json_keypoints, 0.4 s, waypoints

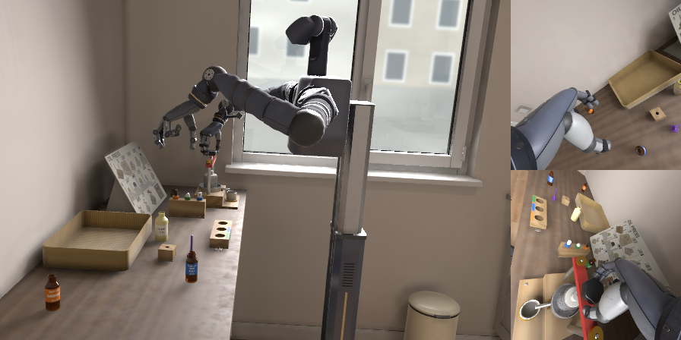R 440 -460 238, 0 -1 -100, 64 77 -1, 57, tips 15 11 124, 24 83 125, 6 82 125, -10 40 66, -21 39 60. L 489 371 413, 0 0 -100, -100 0 0, 73, tips 15 -3 125, 24 -91 126, 7 -91 125, -10 -40 66, -22 -39 59. Base. Camera 298 1838 682, -3 -98 -22, -100 1 6
{"right": {"points": [440.4, -459.6, 358.2, 415.5, -490.0, 238.5, 464.7, -431.0, 237.9], "thumb": [15.0, 10.7, 124.2], "index": [24.0, 82.7, 125.4], "middle": [6.1, 82.4, 125.2], "ring": [-9.7, 40.1, 65.8], "little": [-21.2, 38.8, 59.6]}, "left": {"points": [489.4, 370.8, 533.4, 443.0, 371.0, 413.4, 535.8, 371.1, 413.4], "thumb": [15.0, -2.8, 124.7], "index": [24.0, -90.6, 125.6], "middle": [6.6, -90.7, 125.3], "ring": [-9.8, -40.1, 66.0], "little": [-21.5, -38.8, 59.5]}, "base": [0.0, 0.0, 0.000]}

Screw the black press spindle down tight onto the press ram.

{"right": {"points": [439.4, -459.5, 358.4, 447.4, -497.5, 238.5, 433.0, -422.0, 238.3], "thumb": [15.1, 11.1, 124.2], "middle": [6.0, 82.5, 125.2], "ring": [-9.8, 40.2, 65.3], "little": [-20.9, 38.8, 59.6]}, "left": {"points": [489.6, 370.9, 533.2, 442.8, 371.1, 413.3, 536.2, 371.2, 413.2], "thumb": [15.1, -2.2, 124.7], "index": [24.0, -90.8, 125.6], "middle": [6.6, -90.8, 125.3], "ring": [-9.9, -40.1, 65.7], "little": [-21.3, -38.7, 59.5]}, "base": [-0.1, 0.0, 0.000]}
